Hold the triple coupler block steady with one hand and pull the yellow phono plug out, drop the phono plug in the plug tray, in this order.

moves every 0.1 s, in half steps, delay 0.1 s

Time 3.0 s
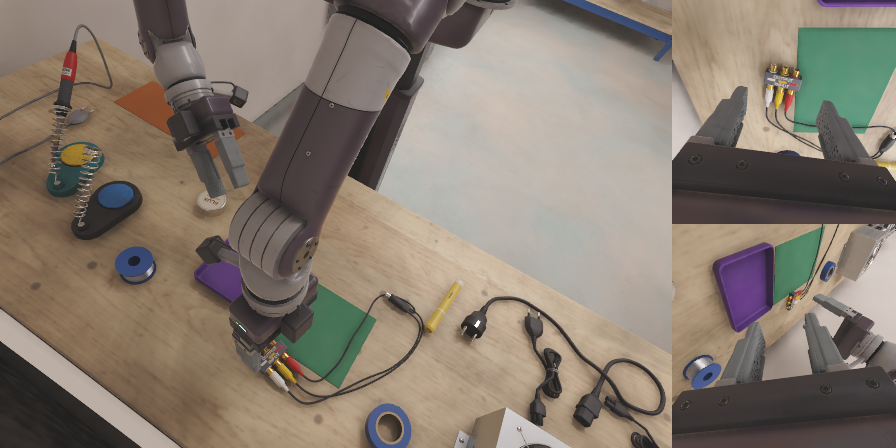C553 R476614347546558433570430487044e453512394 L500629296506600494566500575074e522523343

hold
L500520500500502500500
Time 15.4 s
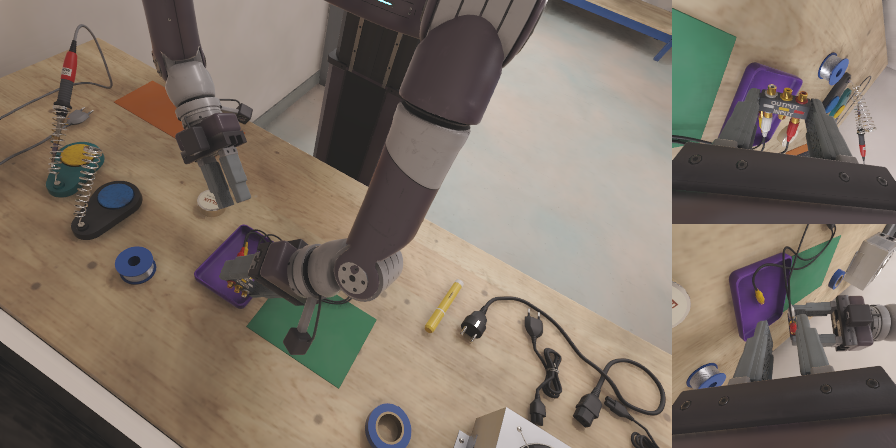C553 R477622348544559432575434491028e455520394 L485632319435571526429431512049e535530337

R477458538e480464538 L521490464453550503500
R482466530 L517494471454548500500
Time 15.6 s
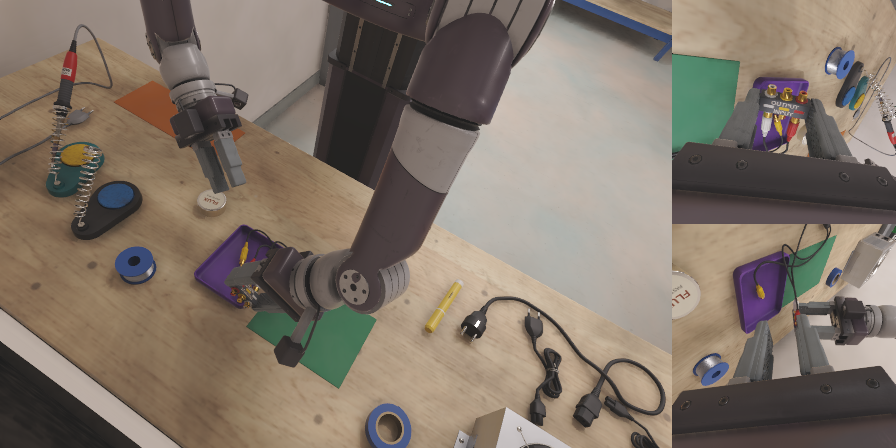C553 R475617352543559432575434491028e453516398 L487631314439575526434434536049e536530336

R490482517 L514498478453548496500
R497494507 L514502481454548493500
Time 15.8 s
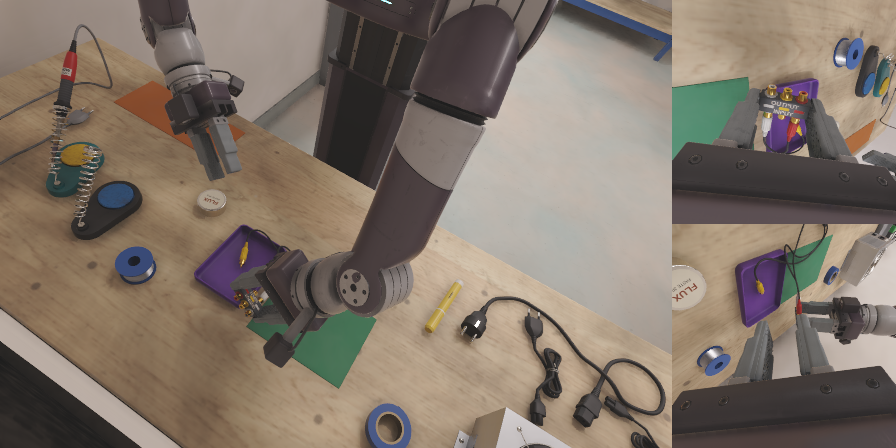C553 R473614355543559432575434491028e451512401 L489631311443579523443442558049e536529336

L512504482457548491500
R501498502 L512502482459546490500
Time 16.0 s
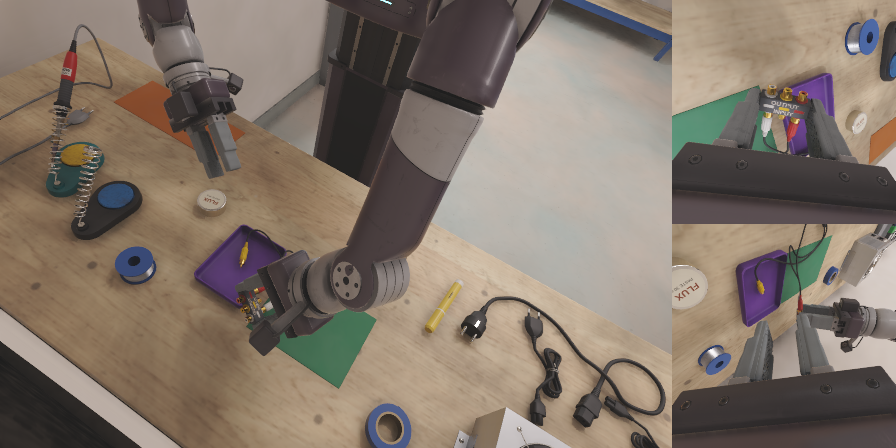C553 R473614355544559432575434491028e451511401 L490632309449584519454454576049e535527337

L512502482461544486500
L513502484463544484500
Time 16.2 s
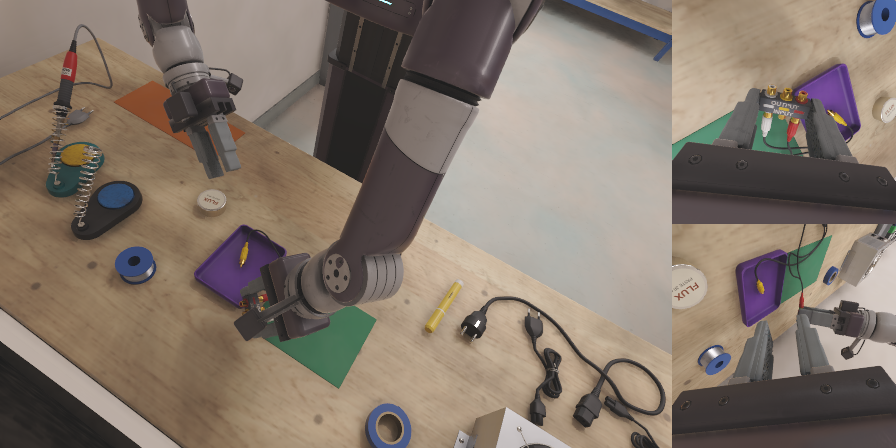C553 R473614355544559432575434491028e451511401 L492632307455588515467468589049e534526337

L513500484466544482500
L514502485471544479500
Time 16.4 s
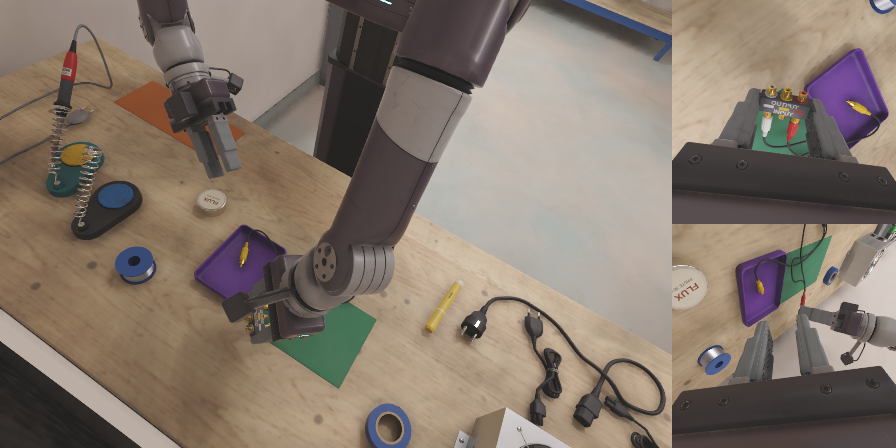C553 R473614355544559432575434491028e451511401 L493632305462592509481482597049e532524338

L513502484474544477500
L513502484476544475500
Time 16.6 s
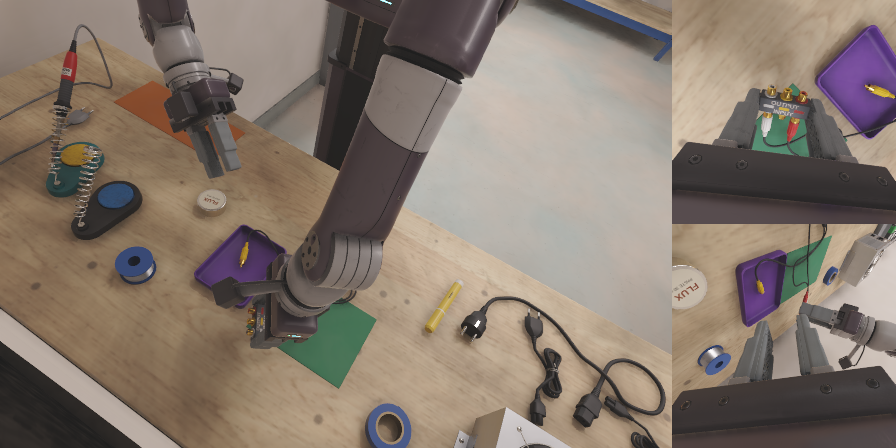C553 R473614355544559432575434491028e451511401 L495633303471595505497493600049e530523339

L513500484479546476500
L513500484483546475500
